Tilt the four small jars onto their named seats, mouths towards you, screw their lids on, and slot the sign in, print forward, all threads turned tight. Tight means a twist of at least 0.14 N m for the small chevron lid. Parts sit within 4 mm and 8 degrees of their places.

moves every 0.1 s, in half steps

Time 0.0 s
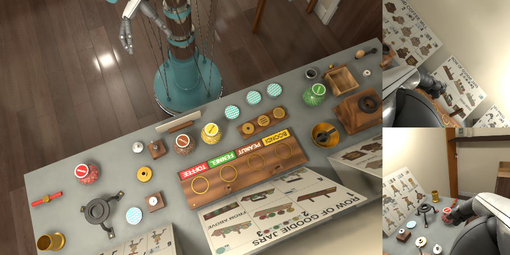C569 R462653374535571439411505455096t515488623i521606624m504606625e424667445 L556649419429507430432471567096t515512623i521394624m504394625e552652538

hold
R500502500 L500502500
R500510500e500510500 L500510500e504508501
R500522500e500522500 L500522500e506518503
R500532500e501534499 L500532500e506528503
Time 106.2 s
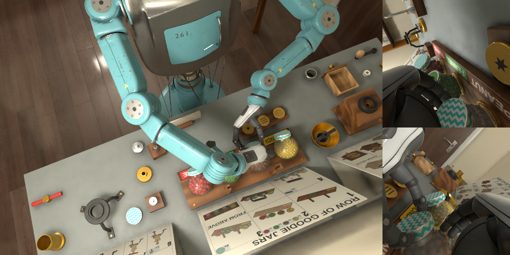C569 R542724307525596509591473533047t515516624i521577625m504578625e453678334 L540728320532546417595487530049t516486625i521421625m503422625e599687413

L500500497531542426500
Rt501502500m501495499 L503500497536548412500
L503500497538552407500
Rt501503500 L504500498538552407500
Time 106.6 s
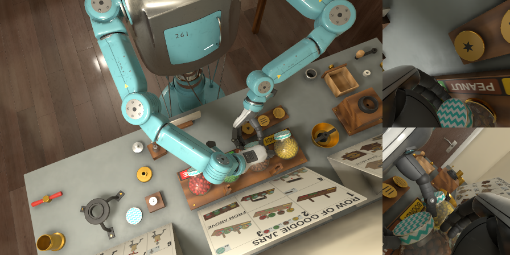C569 R542725307525596509591473533047t515516624i521577625m504578625e453678334 L539728319532546417574433491049t516486625i521421625m503422625e595662393

L504500498538552407500
L505500497537552405500e398438425
L505500497537552405500e405486441
Ri500499500 L503500497536550406500e413524457
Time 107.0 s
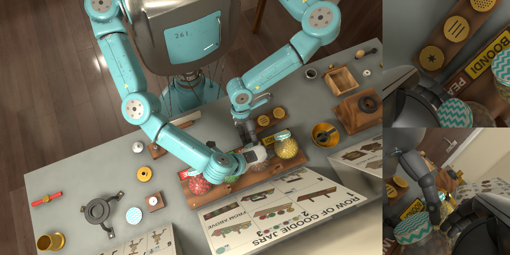C569 R542725307526596509591473533047t515516624i521577625m504578625e453677334 L540727319532546417508412453049t516486625i521421625m503422625e576649377

Rt500503501m500494500 L503500497536550406500e417540466
L503500497536552406500e415540472
Rm500494499 L501500496535552407500e427550483
Rm501494499 L501500496535552407500e442564493
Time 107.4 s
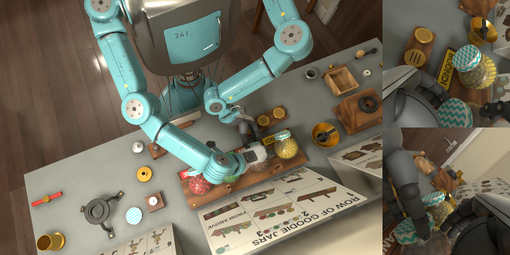C569 R542724307525596509591473533046t515516625i521577625m504578626e453677334 L540727319532547418437446445049t515486625i521421625m503422625e560658372

L501500499535550407500e458570502
L501500499529546416500e474562509
Rt500504499 L501500499523538432500e486550512
Rm501493498 L501500499516524455500e495532509
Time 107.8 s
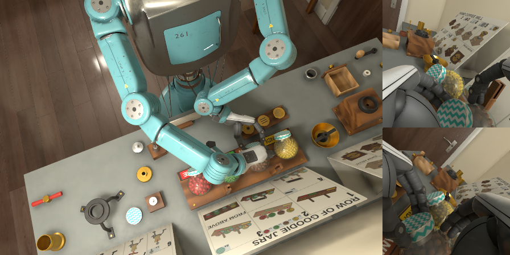C569 R542724306525596509591473533046t515516625i521577625m504578626e453677334 L540727319532547418406504466049t515486625i521421625m503422625e554670373

Ri500498499 L501500499506510478500
hold
Lt501479496m501507499
hold
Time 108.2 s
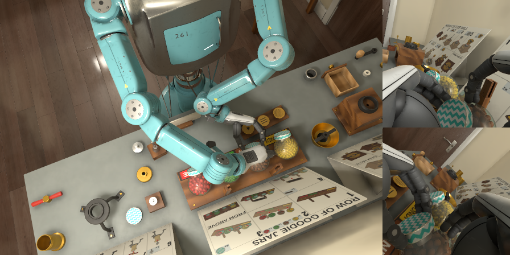C569 R542724306525596509591473533046t515516624i521577625m504578625e453677334 L540727319533547418406514471049t515486625i521422625m503422625e554672373

Lt501484498i500509499m501506500
Ri500499501 L501500499500498503500t501495500i500503500m500502500
L501500499499498504500t500501500i500499500m500500499
L501500499497498506500t500501500i500499500m500499499
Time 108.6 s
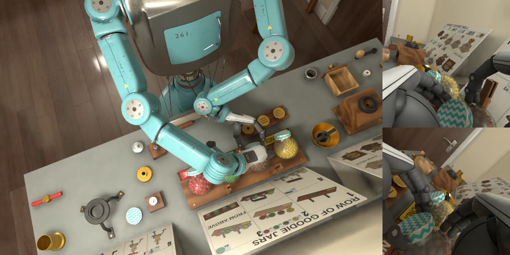C569 R542724307525596509591473533046t515516624i521577626m504577625e453677334 L540727319533547418406513470052t514488625i521421625m504421626e554672373

Ri499499500m500492499 L501502499497498506500t501501500i500498500m500498500
L500502500497496506500t501501500i500497500m500497500
Rt499505499 L500502500498496509500t501504500i500495500m500495500e506510505
Ri500499500 L499500499495492517500e516516509
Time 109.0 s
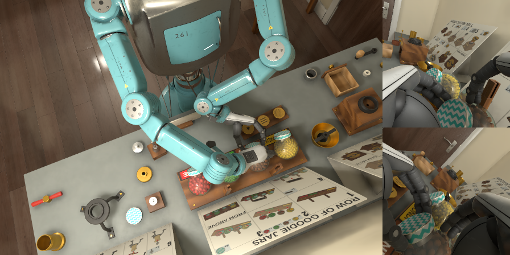C569 R542724307525596509591473533046t515516624i520577626m504577625e453677334 L540727319532547418406508467058t515490625i521417625m504417625e555673374

L500500500488484532500
L500500500479470556500t500501500
L500500500470456578500
L500502500468450590500t500499500
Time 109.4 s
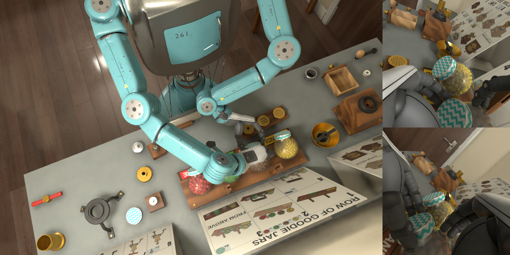C569 R542724307526596509590473533046t515516624i521577626m504577625e453678334 L540727319532547417419468451062t515493625i521415625m504415625e561677377

Rt500505500i501499500 L503502500467448591500t500499500
L501502499467448591500
L500502500467448591500
Rm500492498 L500500500465448590500
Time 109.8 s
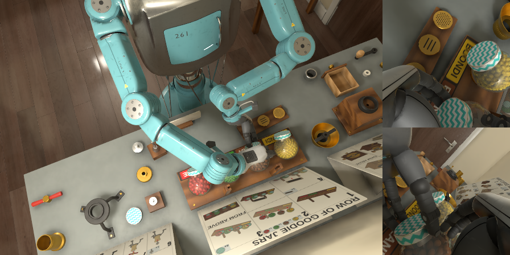C569 R542724307526596509591473533046t515516624i521577626m504577625e453678334 L540728319532547418480418445062t515492625i521415625m504415625e573683385

L500500500465448590500
Ri500500499 L500502500465450593500
Rm501492498 L500502500465450593500
L500502500465450590500
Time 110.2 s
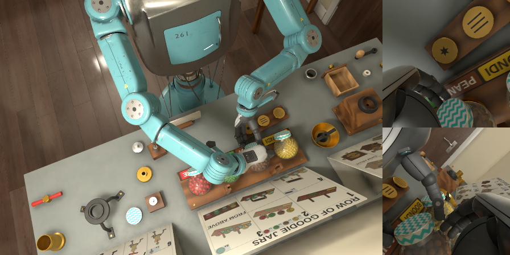C569 R542724307525596509591473533046t515516624i522577625m504577625e453678334 L540728319532547418554420474062t515492625i521415625m504415625e583694400

L499502499465450590500
L499502499464450591500
Rt500506499 L499502499466450588500e474572603
L499502501471458574500
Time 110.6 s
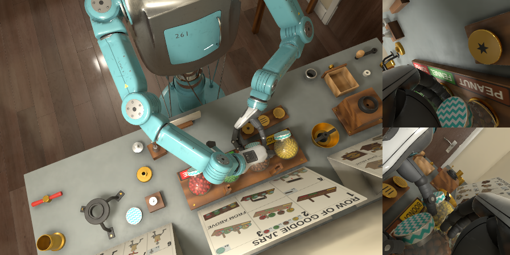C569 R542724307525596509591473533046t515516624i522577625m504577625e453677334 L540727319532548418593469518062t515492625i521415625m504415625e583707421

Ri500500501 L497502500477468555500
L497502500486484530500
Rt501506500i499499501
Rm500491498
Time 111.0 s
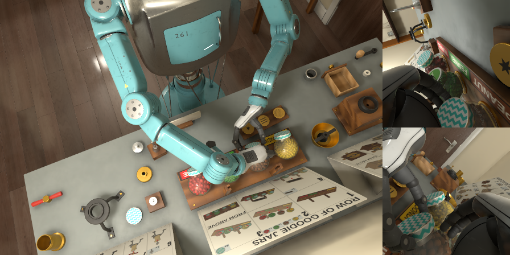C569 R542724307525596509591473533046t515517624i521577626m504577625e453677334 L540727319531547418594497534062t515492625i521415625m504415625e578713429

hold
L500502500500500500500
Ri500499499 Lt500495500i500505500m500505500
hold
Li500505500m500505500
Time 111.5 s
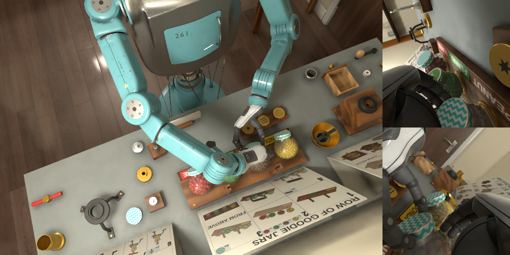C569 R542724307525596509591473533046t515517625i521577625m504577625e453677334 L540728319531547417594497534055t515489625i521419625m504419625e577713429

Lt500496500i500505500m500505500
Rm501490498 Lt500501500i500500499m500505500
Lt500499500i500501500m501500500
Rt500506499 Lt500492499i500505499m501501499
Lt501483498i500510499m500504499
Lt501480497i500513499m500507499
hold
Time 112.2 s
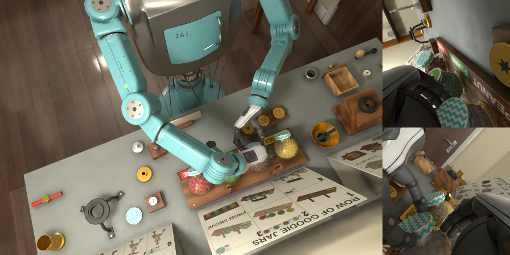C569 R542724307525596509591473533046t515517624i521577625m504577625e453677334 L540728319531547417594497534050t515486624i521421625m504422625e577713429

L499500499505506488500t501480497i499515498m500508499
Ri500499501 L500500497512518468500m500508498
R500510500 L501498496521530444500t502480497
L503500497528542423500
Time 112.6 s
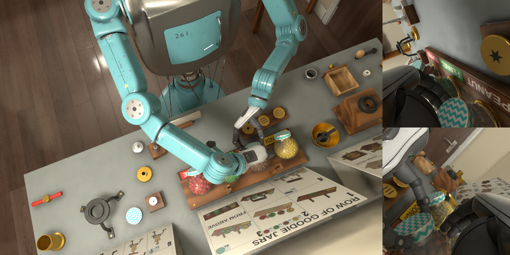C569 R542724307525596509591473533046t515516624i521577626m504577625e453677334 L540728319532547418594474522049t516486624i521421625m504423625e583708422

Rt500507500 L501500499532550410500e520432400
R499510501m500490499 L501500499536554406500
L501500499537552405500
Ri500500499 L501500499537552405500
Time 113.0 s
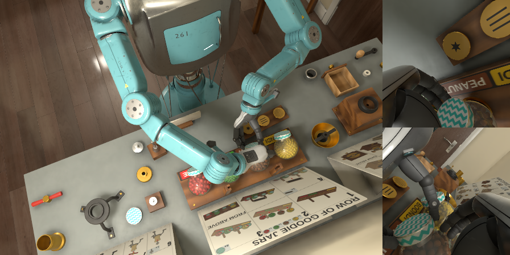C569 R542724307525596509591473533046t515516625i521576626m504576626e453677334 L540728319532547417558422478049t516486624i521421625m504423625e584694402

L501500499537552405500
Rt500508499 L501500499537552405500t499479497
Rm501491498 L501500499536552406500
L500500497536554406500
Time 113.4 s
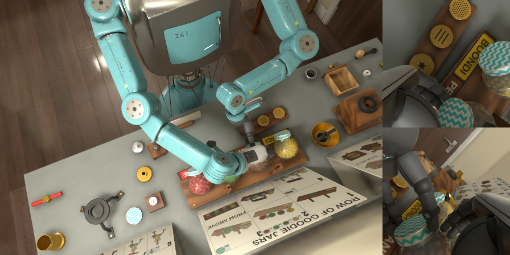C569 R542724307525596509591473533045t515516625i521576625m504576626e453677334 L540728319532547418483417446049t515486624i521421625m503423625e574682385

L500500497536554406500
Rm500492497 L500500497536552406500
L500500500532548413500
L500500500527542428500e458490484
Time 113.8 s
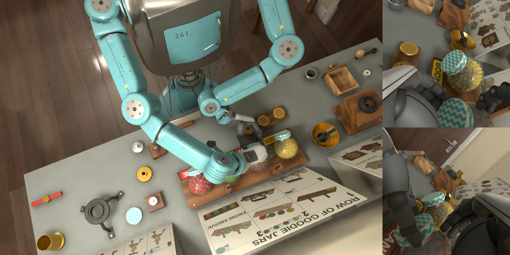C569 R542724307525596509591473533046t515516625i521577625m504577625e453677334 L540728319533547418421466449049t515486624i521421625m503423625e561676376

Rt500508499 L501500499521532444500e473504494
L500500500516522458500
L500500500510514474500
Rt500509499i500500501 L501500499505506488500
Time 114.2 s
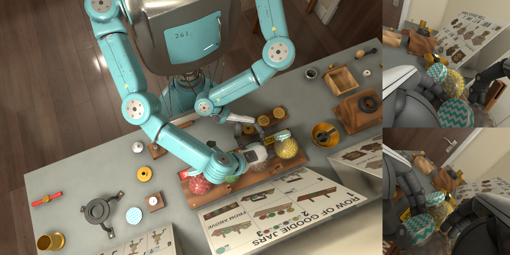C569 R542724307525596509591473533046t515516625i521577625m504577625e453677334 L540728319533546418407499463049t516486625i520421625m503423625e557676375

Rm501492499
hold
Rt500509498
Rt500507499i500503500m501494499 Lt498484498i501511499m501505499
R499508501t499500499i500509499m502501499 L500500500500500500500t499495500i500504500m500502500
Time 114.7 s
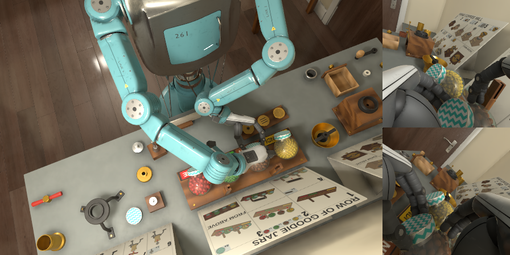C569 R542724307525596509591473533046t515517624i521578626m504577625e453677334 L540728319533547418407500463049t516486625i520421625m503423625e557676375

R499504501t499494500i500514499m502506500 L499500499500498503500t500501500i500499500m500499500
R499486501t499493500i500509499m501508500 L499500499499498504500t500501500m500499500
R494464497499502501500t500492500i500503500m500508500 L500502500499498504500t500501500i500498500m500498500
R470446489492508500500t500494500m499506500e439480475 L500502500499498504500t500502500i500498500m500498500
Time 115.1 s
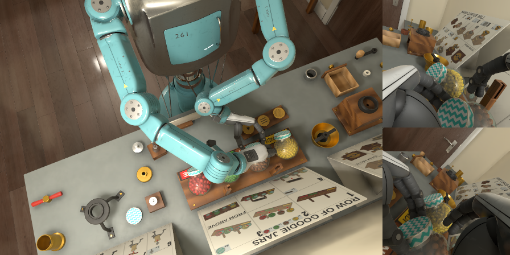C569 R542721306524597508591474532062t514510624i521589625m505585625e452676333 L540728319532547418408497462053t516488625i520419625m503421625e557676375

R441444479484514499500t501496500e401482470 L497500503499498504500t500505500i500495500m500493500
R415456469474526496500t501497500e366488476 L491490516501502499500t499507500i500493500m501491500e491468486
R402474466467536492500e349492491 L490482529504504493500t499505500e483442477
R393488466463540488500 L497466530499494510500e505442483
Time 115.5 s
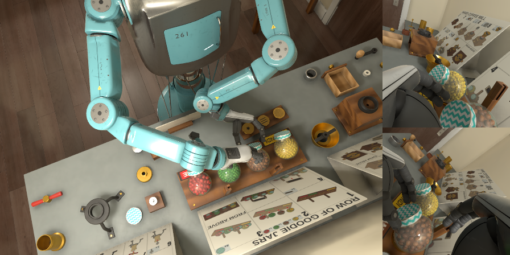C569 R526712299526596486595477520068t515506624i521589625m505588625e426673328 L539726322532547418407497463067t516494625i520412626m504413625e555670373

R391496466464542484500 L506456524493480537500e538452497
R389500465469542483500 L512452514488468559500i501500500e558448504
R386504462476542481500 L516454506487462569500e564442509
R383508457485540481500 L514458502487460574500e573458520
